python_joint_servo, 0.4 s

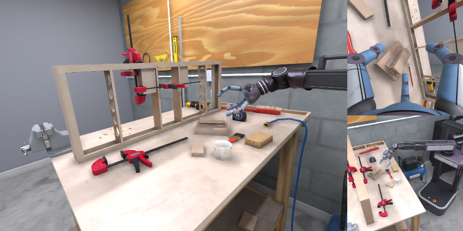R joints 47 100 105 55 -55 -8, 705 -465 151, 88 4 -47, 27 -86 44, 99, tips 0 -58 147, 50 28 146, -50 29 147. Torso joints 666. Camera 666 335 330, 34 -90 -27, -94 -34 -7
arm.servo_j([0.824, 0.100, 0.105, 0.964, -0.960, -0.142])
arm.gripper.move(0.099)
arm.move_thumb(0.000, -0.058, 0.147)
arm.move_index(0.050, 0.028, 0.146)
arm.move_middle(-0.050, 0.029, 0.147)
torso.move(0.666)

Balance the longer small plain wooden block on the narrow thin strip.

arm.servo_j([0.833, 0.088, 0.093, 0.972, -0.966, -0.151])
arm.gripper.move(0.100)
arm.move_index(0.050, 0.029, 0.146)
